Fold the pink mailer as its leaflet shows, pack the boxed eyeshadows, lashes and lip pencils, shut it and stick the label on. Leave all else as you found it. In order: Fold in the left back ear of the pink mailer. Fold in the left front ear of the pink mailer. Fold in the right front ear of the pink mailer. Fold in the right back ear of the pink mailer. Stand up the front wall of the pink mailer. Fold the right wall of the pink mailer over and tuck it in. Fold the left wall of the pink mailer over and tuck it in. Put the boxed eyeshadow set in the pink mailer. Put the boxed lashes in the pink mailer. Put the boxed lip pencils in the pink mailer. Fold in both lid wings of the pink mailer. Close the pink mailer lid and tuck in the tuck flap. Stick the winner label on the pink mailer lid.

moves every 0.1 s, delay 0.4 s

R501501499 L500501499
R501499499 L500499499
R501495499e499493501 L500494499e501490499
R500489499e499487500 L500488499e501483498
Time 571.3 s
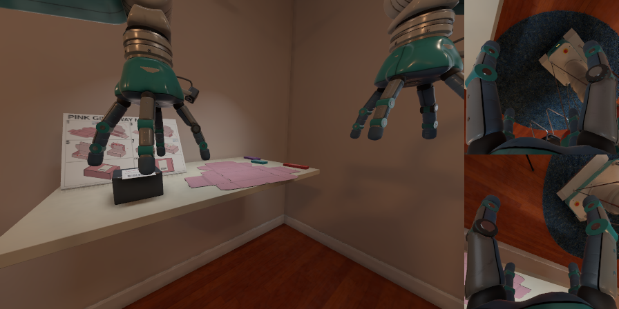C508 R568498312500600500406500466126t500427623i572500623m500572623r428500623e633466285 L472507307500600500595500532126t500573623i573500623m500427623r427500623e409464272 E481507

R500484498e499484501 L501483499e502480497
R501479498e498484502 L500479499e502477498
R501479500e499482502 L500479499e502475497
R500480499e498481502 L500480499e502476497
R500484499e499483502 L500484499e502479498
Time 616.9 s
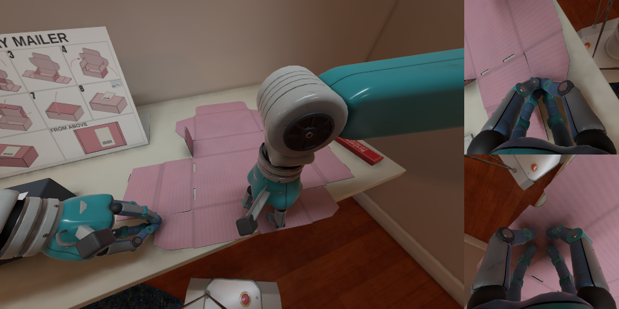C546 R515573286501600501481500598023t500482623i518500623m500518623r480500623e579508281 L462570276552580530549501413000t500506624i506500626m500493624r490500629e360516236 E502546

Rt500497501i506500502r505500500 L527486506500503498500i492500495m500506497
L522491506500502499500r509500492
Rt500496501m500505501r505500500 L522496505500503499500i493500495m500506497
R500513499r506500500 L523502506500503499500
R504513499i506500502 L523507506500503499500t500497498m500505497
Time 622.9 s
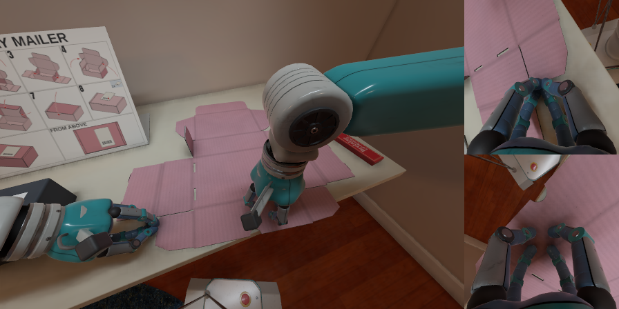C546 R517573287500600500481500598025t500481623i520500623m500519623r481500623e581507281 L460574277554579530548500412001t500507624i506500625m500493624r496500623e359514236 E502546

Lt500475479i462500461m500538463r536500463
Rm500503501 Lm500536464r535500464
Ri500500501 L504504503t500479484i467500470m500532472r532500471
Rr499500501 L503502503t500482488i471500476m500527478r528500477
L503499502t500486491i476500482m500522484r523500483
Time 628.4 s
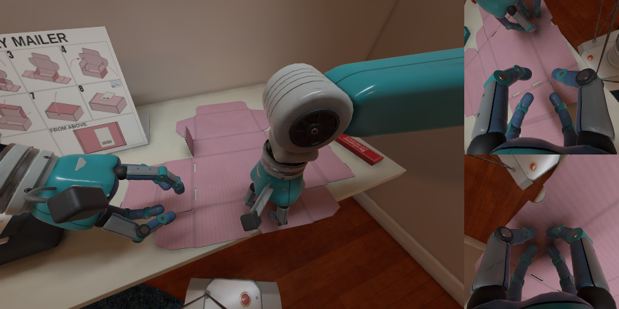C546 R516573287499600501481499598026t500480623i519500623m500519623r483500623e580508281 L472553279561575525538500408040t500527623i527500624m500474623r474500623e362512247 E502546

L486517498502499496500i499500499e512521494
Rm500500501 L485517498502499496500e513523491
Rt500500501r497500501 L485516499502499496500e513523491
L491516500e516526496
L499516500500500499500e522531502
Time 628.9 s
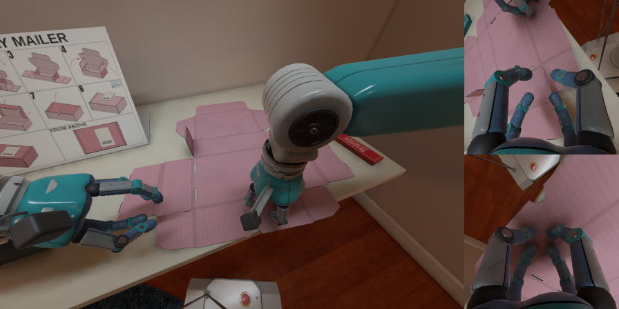C546 R516573287499600500481500598026t500480623i518500623m500520623r481500623e580508281 L464559277564571530543500410037t500526623i526500624m500475623r475500623e355508237 E502546

L504516500e524534506
L504516501e525534506
L503512501e524531506
L501508500e522527506
L500505500e520524507
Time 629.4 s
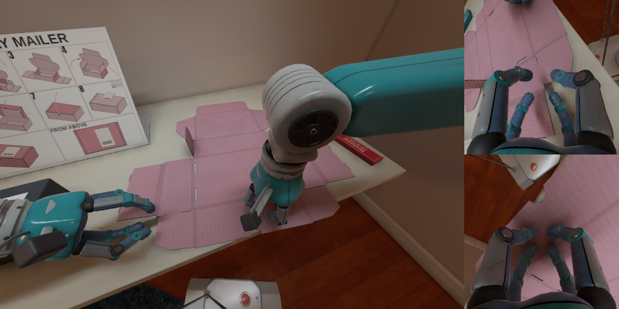C546 R516573287500600500481500598026t500481623i519500623m500520623r480500623e580508281 L460566277567567533544500410037t500525623i525500623m500475623r475500623e355511227 E502546

Rm500499501 Le519521508
Rr498500501 Lr498500500
Lr497500500
hold
R499511499 L499505500498500502500
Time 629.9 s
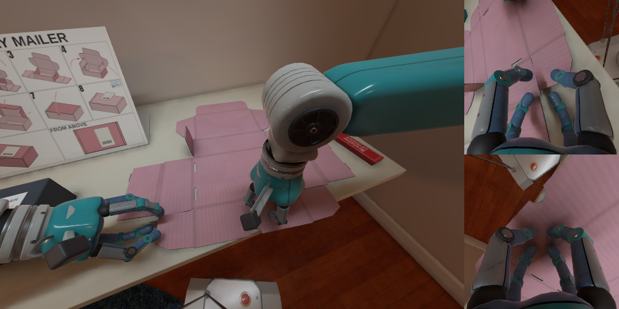C546 R516573287500600500481500598025t500481623i519500623m500520623r480500623e580508281 L462569277567567533544500410037t500525623i525500623m500475623r477500623e358516225 E502546

R498511499 L501505501496500507500r496500501
Rr499500501 L503505501495501510500
L503505501495500510500r495500502
L504504501496500507500
Rm500499500 L506504501
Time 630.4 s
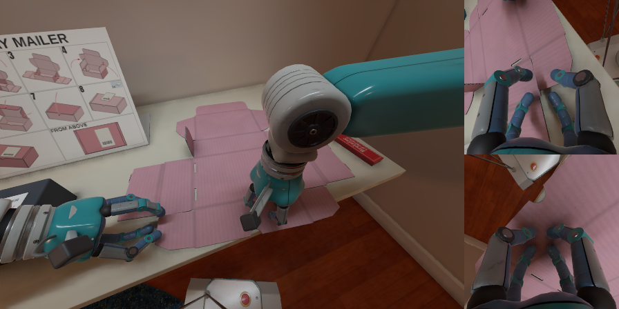C546 R516573287500600500481499598025t500481623i519500623m500520623r480500623e580508281 L462570277566568533544500410037t500525623i525500623m500475623r477500622e359517226 E502546

L505501501
L502498501
Rr500500501 L500496501
L500496501
L500497501r502500499
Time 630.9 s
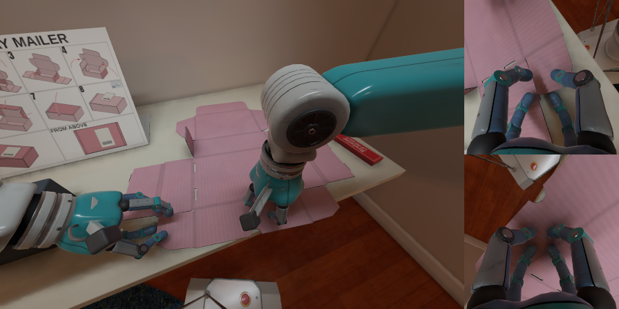C546 R516573288500600500481500598025t500481623i519500623m500519623r480500623e580508281 L465571278555579527543500410037t500525623i525500623m500475623r475500623e363521231 E502546

L500497501r503500499
L500497501r505500499
L501497501r505500499
L501497502r506500499
L501497502r507500499
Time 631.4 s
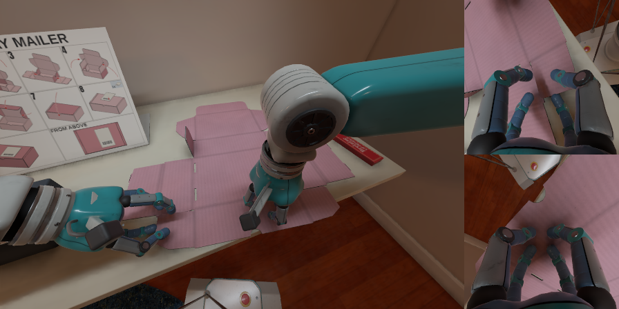C546 R516573287500600500481500598025t500481623i519500623m500520623r480500623e580508281 L466568278555579527544500410037t500525623i525500623m500475623r470500624e364522232 E502546

L502498501
L503498502r508500498
Rm500498500r501500501 L503498502r508500498
L504498502r509500498
Rt500501500 L503500502
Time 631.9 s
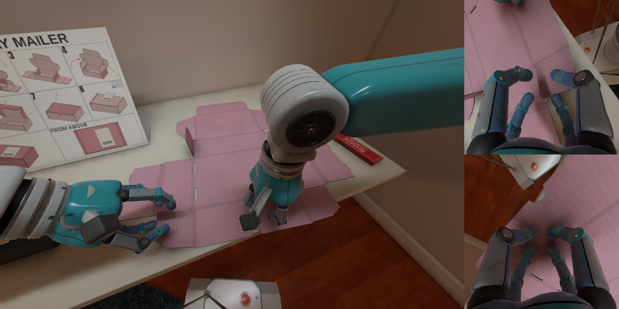C546 R516573288500600500481500598025t500481623i519500623m500520623r480500623e580508281 L467564278555579526543500410037t500525623i525500623m500475623r471500624e364522234 E502546

Lr506500499
hold
Rm500499500 Lr502500500
Lr501500500
R499511499 L504500502500503499500r500500501
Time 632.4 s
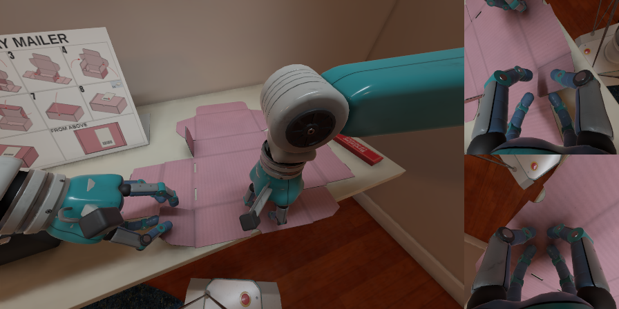C546 R516573288500600500481500598025t500481623i519500623m500519623r480500623e580508281 L469562278555579526543500410037t500525623i525500623m500475623r477500622e366522235 E502546

R500511499r501500500 L514494504500509499500r499500500
R501511499 L521492505500510500500r499500500
L524494505500507500500r499500500
L525498505500506500500r499500500
Rm500501500 L525502505500506500500r499500500
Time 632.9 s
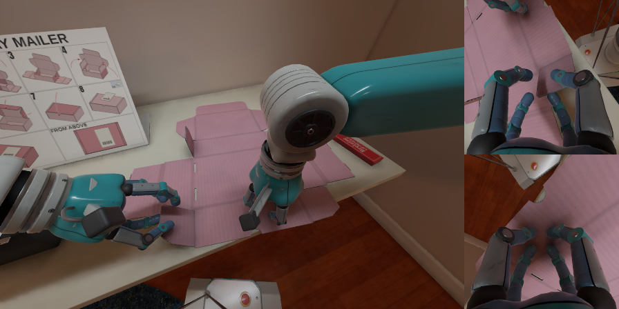C546 R516573288501600500481500598025t500481623i519500623m500519623r480500623e580508281 L470562278555579526543500410037t500525623i525500623m500475623r479500622e366523236 E502546

L525507505500505500500r499500500
L524511505500505499500r499500500
Rr501500501 L521517504500506499500
L517522504499506500500
L511522503
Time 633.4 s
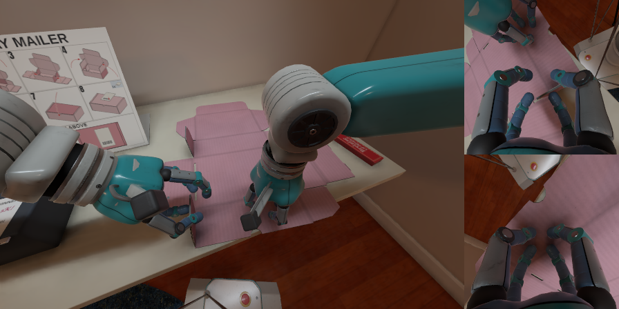C546 R517573287500600500481500598024t500481623i519500623m500519623r480500623e580508281 L484558281559579518528501404037t500525623i525500623m500475623r476500623e377526249 E502546

L505519502500501499500e534512511
Rt500499500 L502518501e531512508
Ri500500501 L501517501e530510509
Rm500501501 L497503501
L492485500500500500500i500500501r493500504
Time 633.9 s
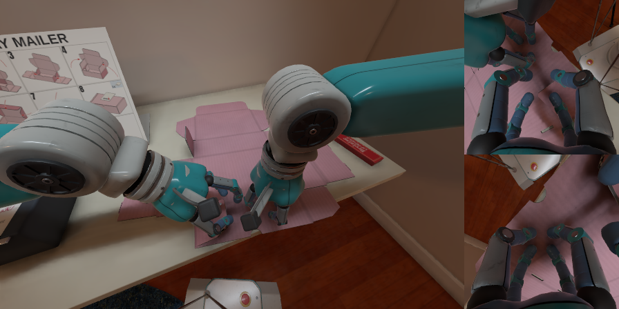C546 R517573287500600500481500598024t500481623i519500623m500519623r481500623e580508281 L495565282560579511519500402037t500525623i525500623m500475623r475500623e386530255 E502546

L486471499500500501500r493500503
L482467498499500502500r495500502
Rt500499501r500500501 L481469498499500503500r498500501
L480470499499499505500r501500500
L484481499499499504500r502500499
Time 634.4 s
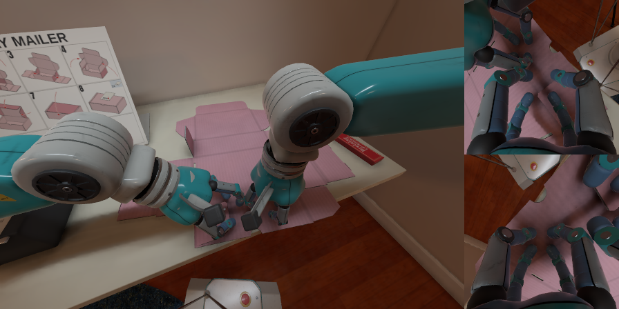C546 R517573287500600500480499598024t500481623i519500623m500519623r481500623e580508281 L496566282560579511519500402037t500525623i525500623m500475623r477500622e386530254 E502546

Rr499500501 L491494500
Rt500498501
Rm500502501
hold
hold
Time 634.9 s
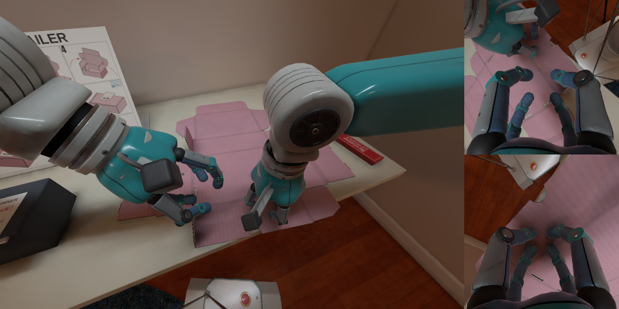C546 R517573287500600501480499598024t500481623i519500623m500519623r481500623e581508281 L487550281555583511519500402037t500525623i525500624m500475623r474500624e381523259 E502546

hold
R501494499t500492501i505500501m500507501r493500502 Lt500494500i495500500m500504500r505500500
R504479499500501501500t500488501i510500501m500512501r488500502 L499503501500500501500
R513478501500503508500t500492500i508500500m500508500r491500500 L502504502498500507500m500505500r505500500
R526488501498505513500t500498499m500504499r496500499 L505505502497500513500t500498499i496500499m500502500r503500499
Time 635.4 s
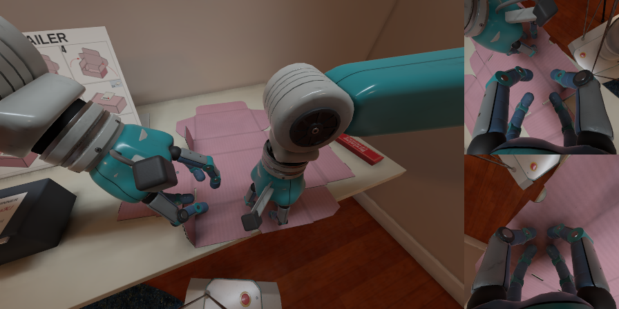C546 R517573287500600500480499598024t500481623i519500623m500519623r481500623e581508281 L487549280555583511519500402037t500525623i525500624m500475623r475500623e380523260 E502546

R534495501497506516500i501500499m500500499e581482462 L507506502497500516500t500499500i499500500m500503500r501500500e563500540
R534495500497506516500 L507506503497500516500r501500500
R532495499498505516500 L506506502497500516500
R531496499498505516500 L506508502497500517500
R527499499498507515500 L508514502497500516500
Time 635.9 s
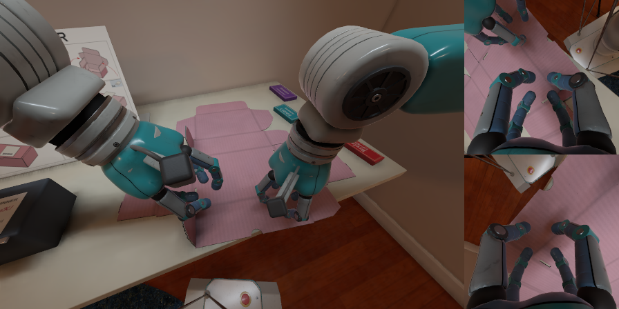C546 R522566287492600500484499599043t500471624i527500624m500528624r472500624e593504278 L488550281549587509519500402027t500520623i520500624m500479623r480500623e386523265 E502546

R522502499499508515500 L509522502497499515500e562489524
R519503498499509515500 L510534502497499513500e560489520
R519502499498510514500 L510542502498500512500
R519502500498511514500 L506534501499500507500
R517504501499512513500 L501523500500500502500
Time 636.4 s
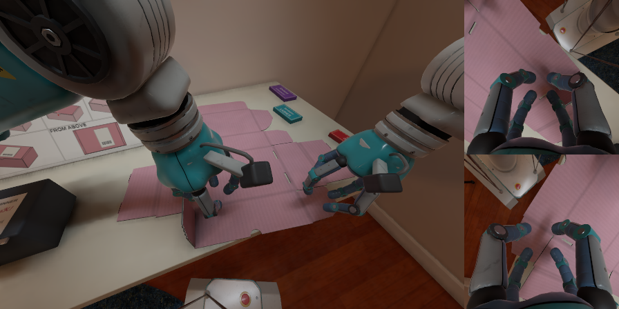C546 R541563288460592499497500600041t500473623i527500623m500527623r473500623e620497260 L492555282517599503518500402024t500519623i520500624m500481623r481500623e405521277 E502546

R506511499499509508500 L498519499
R495518498 L497520499
R492515497 L497514501
R494507498 Lt500501500
hold
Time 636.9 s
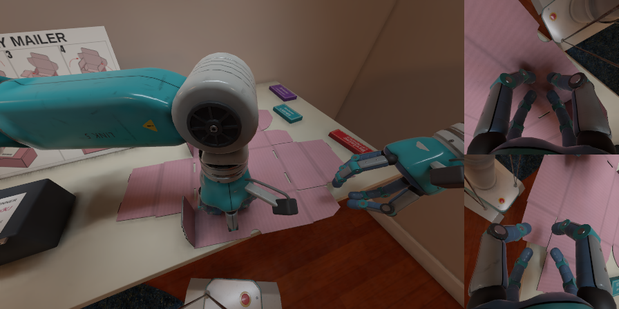C546 R552562290436577508513501599041t500473623i527500623m500527623r473500623e632491242 L496571283499600500519500402024t500519623i520500624m500481623r481500623e417520280 E502546

Lm500499501
Lt500501501
Lr500500501
R496503500 Lt500502501
R496503501 Li502500501
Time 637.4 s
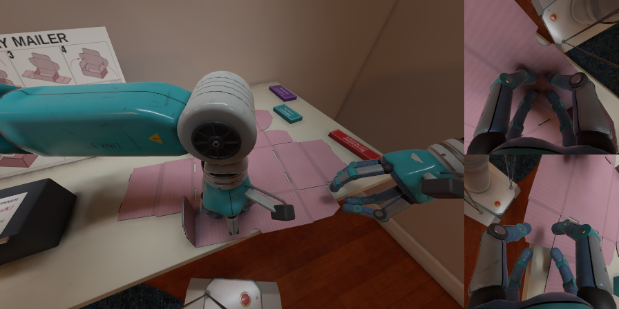C546 R552567290434575510515501599041t500473623i527500623m500527623r473500623e631494242 L497573283500600500519500402024t500519623i519500623m500481623r481500623e417520280 E502546

R496502500
hold
hold
Lt500502502i502500502
R497507499 L497512501m500498502
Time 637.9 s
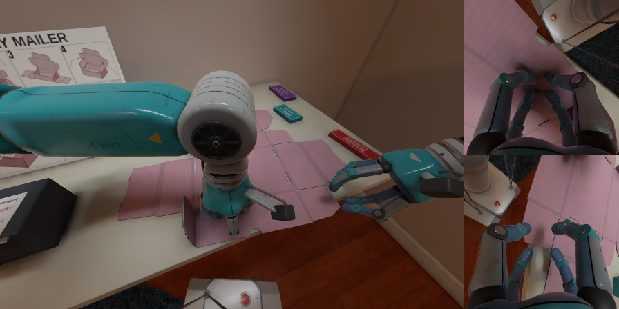C546 R552567290434575510515501599041t500473623i527500623m500527623r473500623e631494242 L497573283500600500519500402024t500519623i519500623m500481623r481500623e417520280 E502546

R498515498 L498513501t500503502
R497517497498502498500 Li503500502
R493511497
R490505498
R489503497 Lr499500502
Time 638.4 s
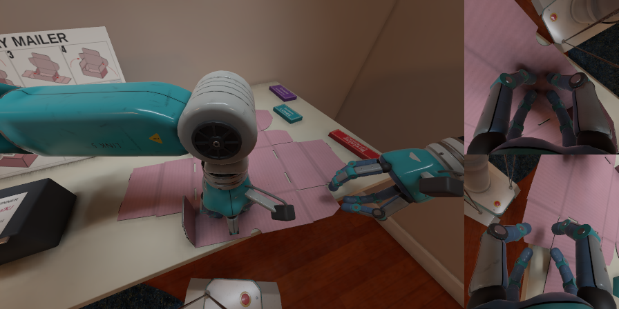C546 R552567290434575510515500599041t500473623i527500623m500527623r473500623e631495242 L497573283500600500519500402024t500518623i518500623m500481623r481500623e417520280 E502546

R491501497 Lt500504502i504500502
R493498498498502498500 Lm500497502
R495495499498501497500 L498514501
R496495499r502500499 Lr499500501
R495493499498501497500 Li505500502
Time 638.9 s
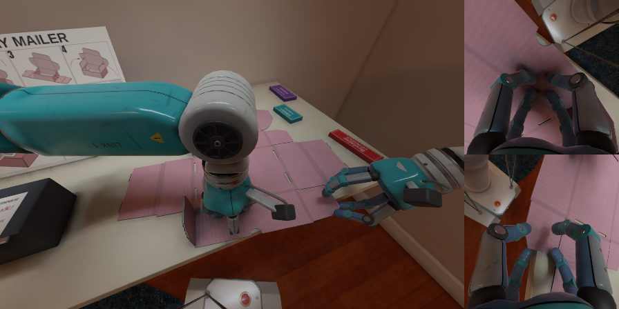C546 R550572289435575509515501599041t500473623i527500623m500527623r472500623e629498243 L497573283500600500519500402024t500518623i518500623m500481623r481500623e417520280 E502546

R493489499498500497500
R490486498498498497500 Lt500505502m500496502
R488485497498497497500
R484484497498495497500r502500499
R479484498498493498500r503500499 Li506500502
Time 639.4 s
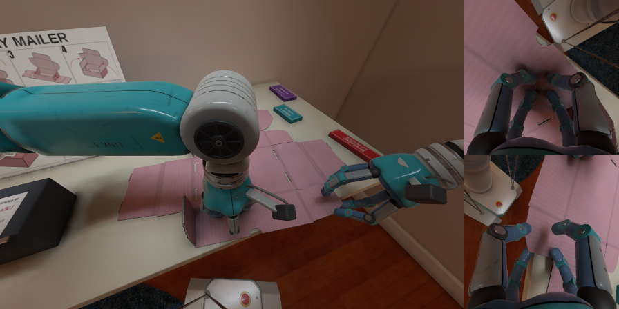C546 R548568289436576508513501599041t500473623i527500623m500527623r472500623e629497244 L497573283500600500519500402024t500518623i518500623m500481623r481500623e418520280 E502546

R474486498498492500500
R471490498498492500500
R470495498498493500500r503500500 Lm500495502
R468499499499493500500 Lt500506502
R469505498500493499500e493504507
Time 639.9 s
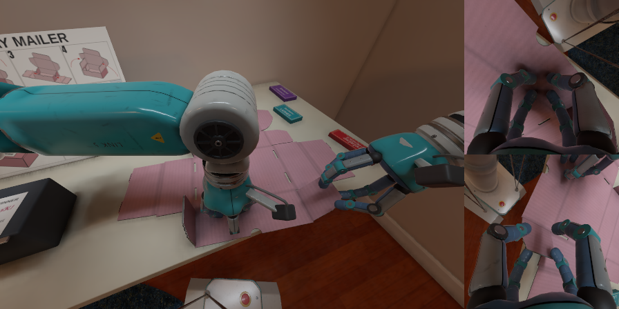C546 R543559288439579502503500600041t500473623i527500623m500527623r472500623e628494250 L497573283500600500519500402024t500518623i518500623m500481623r481500623e418520280 E502546

R470510497500493499500e494505505 Li507500503
R473516497499494500500r501500500e495508501
R477521497499495500500
R483522497500496500500
R489519497r499500500 Lm500494502
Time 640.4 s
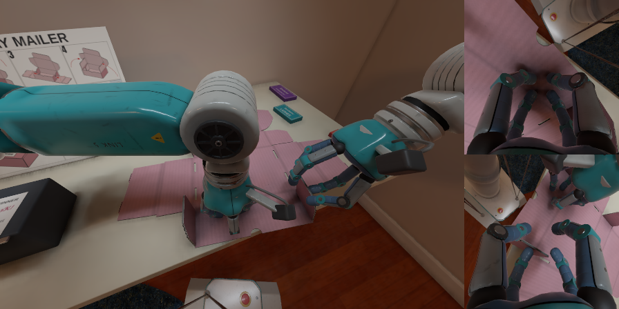C546 R530556288438579493490500599041t500473623i527500623m500527623r474500623e618499261 L497573283500600500519500402024t500519623i518500623m500481623r481500623e418520280 E502546

R494517498 Lt500507502
R495516498r498500500 Li508500503
R498505498
R504484498r497500501
R509469498r496500501
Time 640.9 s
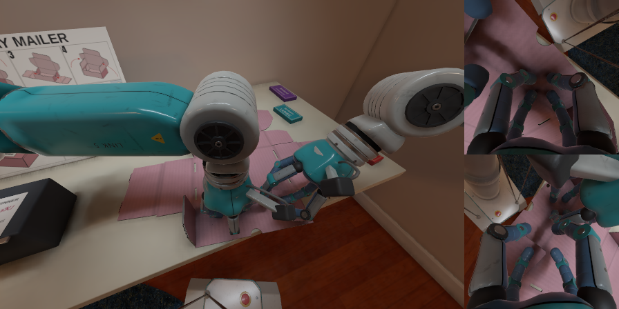C546 R518565287439579488481500598041t500473623i527500623m500527623r475500623e609506265 L497573283500600500519500402024t500519623i518500623m500481623r481500623e418520280 E502546

R512466497r496500501 Lt500506503
R514467495r499500500 Li509500504
R516468493 Lm500494503
R513477494r501500500 Li510500504
R505490496
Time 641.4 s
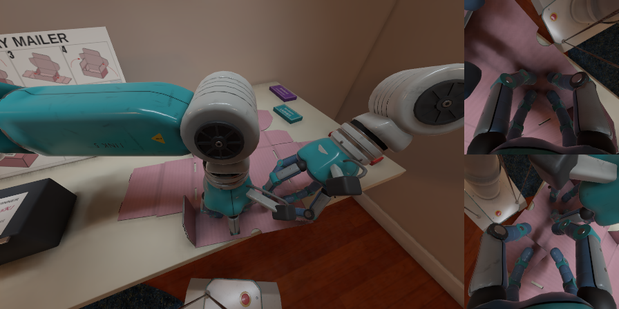C546 R520561286439579488481500598041t500473623i527500623m500527623r473500623e611504265 L497573283500600500519500402025t500519623i518500623m500481623r480500623e418520280 E502546

Lm500493503
hold
Li511500504
hold
hold
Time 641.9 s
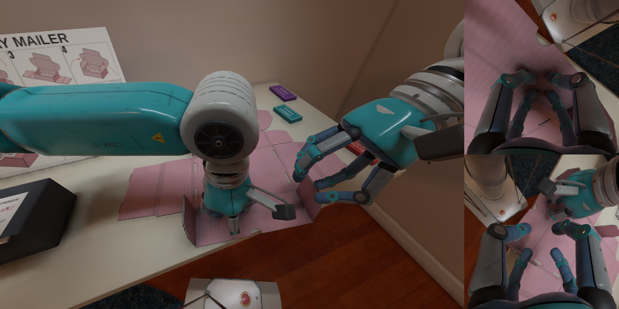C546 R528547284439579489481499598041t500473623i527500623m500527623r472500623e620494262 L497573283500600500519500402025t500519623i518500623m500481623r480500623e418520280 E502546

R497503499
Li512500504
hold
hold
Ri499500500m500499500r501500500 L498498504
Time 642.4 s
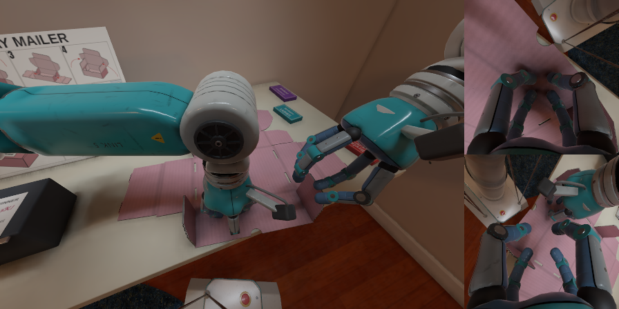C546 R528547284439579488481500598041t500473623i527500623m500527623r473500623e620494262 L497573283500600500519500402025t500519623i518500623m500481623r480500623e418520280 E502546

Rt500508497i488500496m500488496r512500496 L498484511i513500504e528490509
Rt500503500i497500500m500497500r503500500 L498483528t500500501i506500501m500498500r501500500e528485512
R498502494499500500500t500506498i491500497m500491497r510500497 L496493544t500496498i494500497m500504498r501500499e530482515
R506507479497505503500t500514494i480500490m500480490r520500490 L495500552t500495498i491500497m500505498e533480515
R513512465496510506500t500501500i498500500m500498500r502500500 L496501550t500496498i492500497e535481514
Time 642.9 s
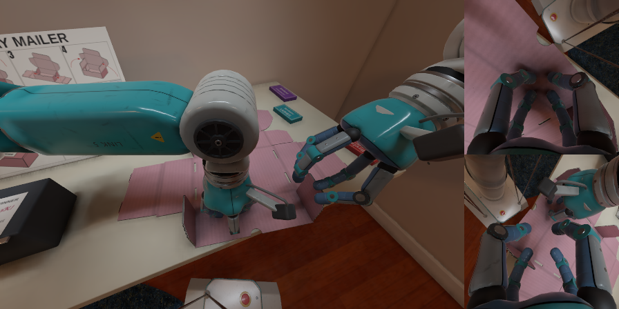C546 R528547284439579488481500598041t500473623i527500623m500527623r473500623e619494262 L497573283500600500519500402026t500520623i519500623m500481623r480500623e418520280 E502546

R509521470497509505500t500506498i492500497m500492497r508500497 L497506531i495500499m500503499
R499530484497504503500t500491504i513500506m500513506r487500506 L497513510
R493534493497502502500t500494503 L497519501
R493533496497502502500 L498520499
R494521504m500505502 L499513498
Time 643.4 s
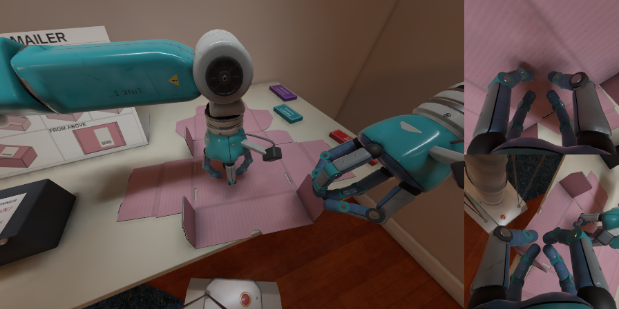C547 R531549279436576489485501599014t500484619i512500618m500512617r488500618e625495253 L496568303500600499519499402029t500521624i523500624m500479624r481500623e419513285 E502546

R493507514497501500500
R492496516
R494490511 Lt500501501i502500501
R495487509499501499500 Lm500499501
R494488510
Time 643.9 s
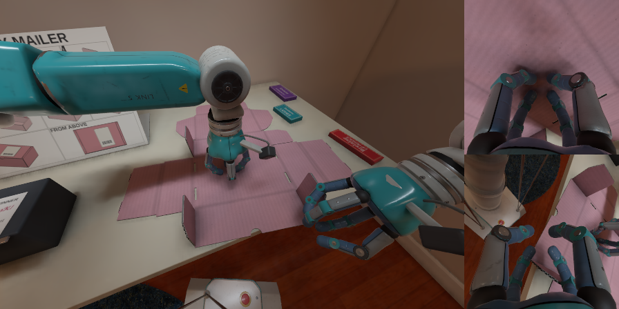C546 R532563274430571492489501599031t500477623i522500622m500522622r478500623e624503248 L496573309500600500519500402024t500519623i518500623m500481623r481500623e420514285 E502546

R493489512 Lt500502501i503500501r500500501
R493490513
R494491513499501499500
R493492515
R493494516500501499500 Lt500504502i504500502
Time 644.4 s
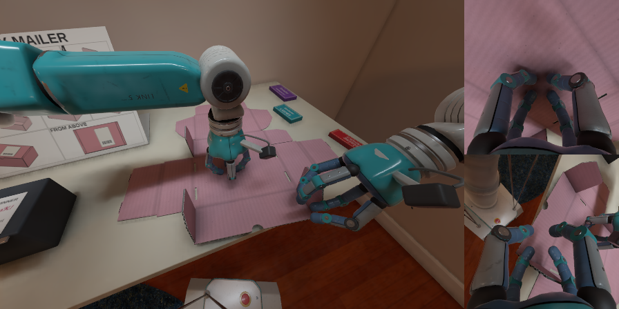C546 R530558282430570491489501599033t500477623i523500623m500523623r476500623e623501253 L496573309500600500519500402023t500518623i518500623m500481623r481500623e420514285 E502546

R493496517r499500501
R494498517500500500500r498500501e504495497
R494498517r496500501 L496511497t500505502
R494500516r494500502 Lr499500502
R494503515 Li505500502
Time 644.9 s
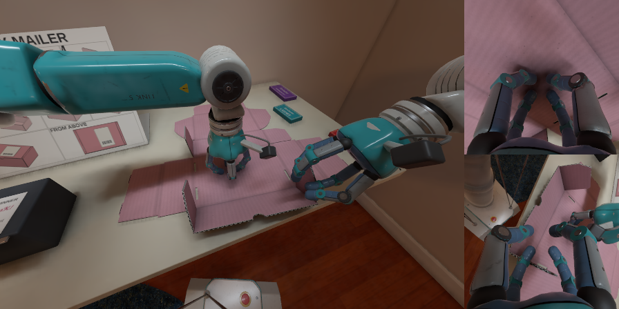C546 R529553289430571492489501599033t500477623i523500623m500523623r479500622e621498257 L497573309500600501519501402023t500518622i518500622m500481623r481500623e420514285 E502546

R494504515r493500502 Lt500506502m500498501
R494505516r492500502 Lr498500501
R494508519500500499500r490500503 Li505500502
R494510519 Lt500506503r497500502
R496500508r489500503 Lm500498502
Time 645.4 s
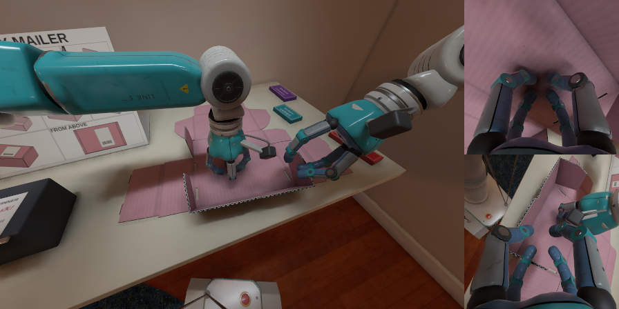C546 R528551297429570492489500599033t500477623i523500623m500523623r481500622e618497262 L497573309500600501519501402023t500518623i518500623m500481623r481500623e420514285 E502546

R498488495r488500503 Li506500503
R499481489
R499481488r494500501 Lt500507502
R498488493r499500500 Li506500502
Rr504500498 Lm500497501r496500501
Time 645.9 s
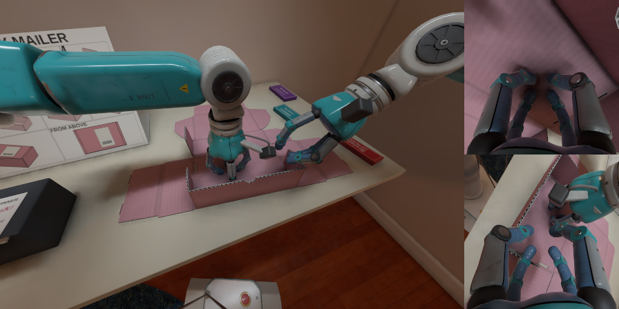C546 R526553306430571492489500599033t500477623i523500623m500523623r480500623e614499266 L497573309500600500519500402024t500518623i518500623m500481623r482500623e420514285 E502546

Rr507500498
R498502499
R500502500t500504500i497500500m500496500r506500499 Lt500506503r496500502
R512504504499504498500t500505500i496500501m500495500r506500500 L497511499r495500502
R525506510499507497500t500505500i496500500m500495500r505500500 L498511501
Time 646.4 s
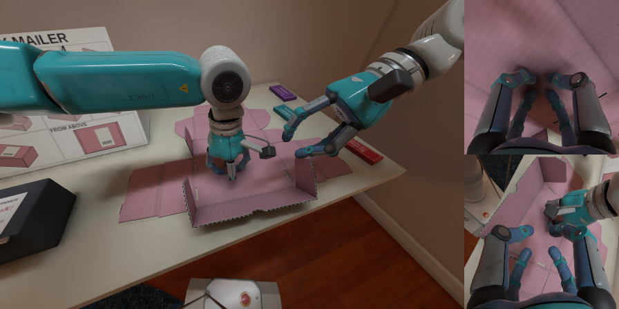C546 R526544302430571492489500599033t500477623i523500623m500523623r471500625e617495265 L497573309500600501519500402025t500519623i519500623m500481623r482500623e420514285 E502546

R531507512500508497500t500505500i495500500m500495500r505500500 Li507500503
R531508513500508498500t500505500i494500500m500495500r506500500e522492474
R531509513499508497500t500505500m500495500r506500500 Lm500496502
R530510514499508497500t500505500i495500500m500494500r506500500 Lr495500502
R528514514500507497500t500505500i494500500m500494500r506500500
